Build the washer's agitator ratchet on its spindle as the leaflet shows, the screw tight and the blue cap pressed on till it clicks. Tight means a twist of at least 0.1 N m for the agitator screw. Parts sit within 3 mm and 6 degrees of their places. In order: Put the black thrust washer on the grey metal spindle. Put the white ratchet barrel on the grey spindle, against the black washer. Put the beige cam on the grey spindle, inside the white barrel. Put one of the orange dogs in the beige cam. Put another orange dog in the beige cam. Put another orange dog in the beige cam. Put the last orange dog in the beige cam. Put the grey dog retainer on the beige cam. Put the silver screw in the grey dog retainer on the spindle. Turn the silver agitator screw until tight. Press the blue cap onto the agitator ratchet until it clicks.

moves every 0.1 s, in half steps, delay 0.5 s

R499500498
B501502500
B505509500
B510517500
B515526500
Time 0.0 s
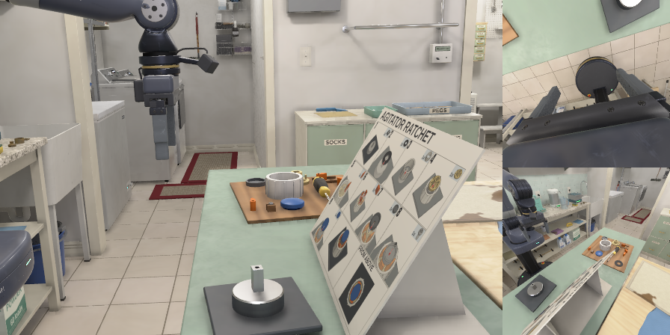C514 R462544464500600499506499400110e383459458

B519534500
B523540500
B526546501
B528551501
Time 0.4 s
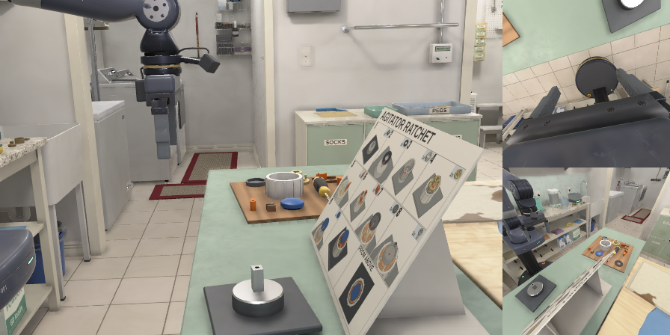C514 R463544465500600499506499400110e384459459

R499498502 B531555500
B532557500
B533559501
B534559501
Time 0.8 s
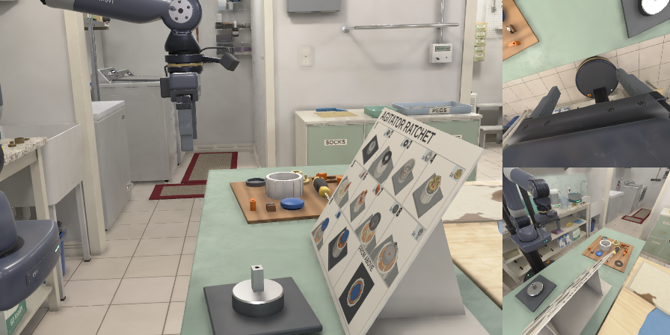C514 R472544482500600499506499400110e391459474

B533558500
B530554500
B529551501
B526545501
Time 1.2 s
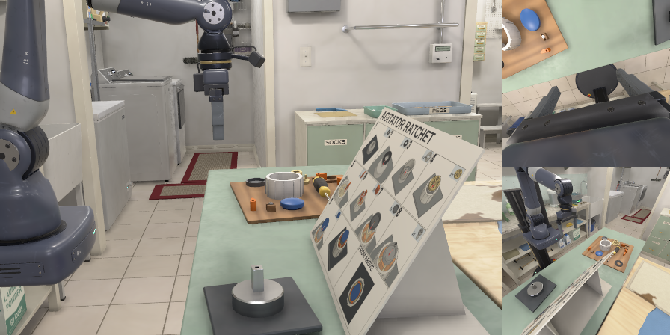C514 R484544507500600499506499400110e403459498

B523540500
B518532500
B514525500
B509517500
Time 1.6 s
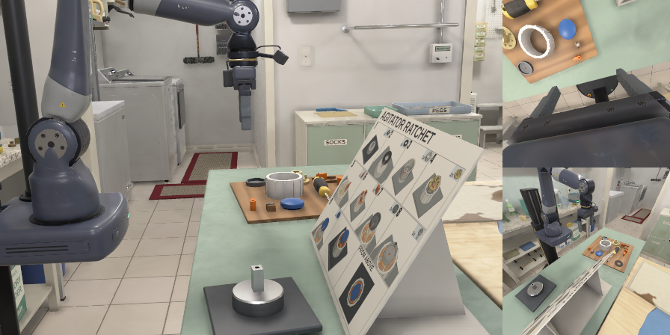C514 R497544534499600499506499400110e416459525

B504508500
hold
hold
hold
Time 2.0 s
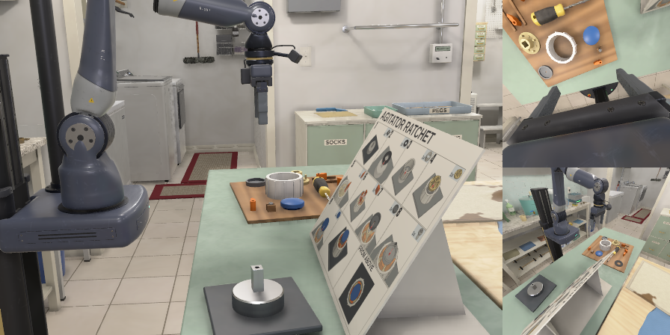C514 R505544551499600499506499400110e425459543

hold
hold
R493496519
R487490541
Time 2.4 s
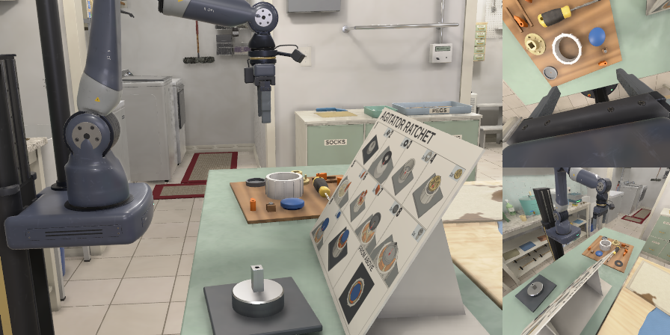C514 R507544554500600499506499400110e427459548

R481486568502502499500
R478484582
R480484573
R486488550
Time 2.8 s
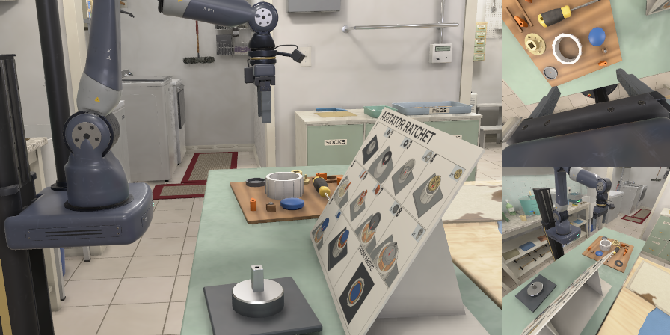C514 R506544554500600499506499400110e427459548

R493494525
R496498507
hold
R499500498
